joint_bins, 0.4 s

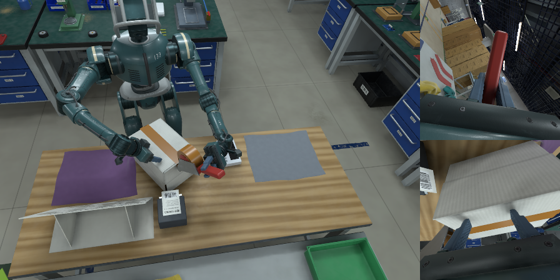R joints 102 26 -106 63 139 -80 -83, 542 -85 209, -23 53 -82, -92 -39 1, 79. L joints 62 6 -19 44 -61 35 -32, 766 73 325, 68 -69 27, -55 -22 81, 22. Torso joints 370. Base. Camera 1231 -137 1167, -56 26 -79, 36 93 5

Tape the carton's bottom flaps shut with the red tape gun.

128 128 128 128 128 128 128 185 121 129 127 137 127 125 130 0 128 128 128 128
